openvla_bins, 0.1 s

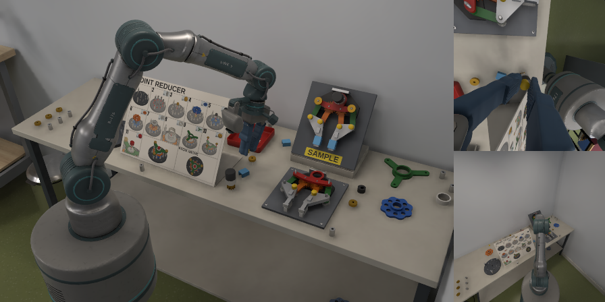R 57 -2 1529, -16 89 43, -71 20 -68, 16. Base. Camera 1911, -5 -81 -59

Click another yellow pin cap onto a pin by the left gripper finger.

149 133 125 127 118 121 32 128 128 128
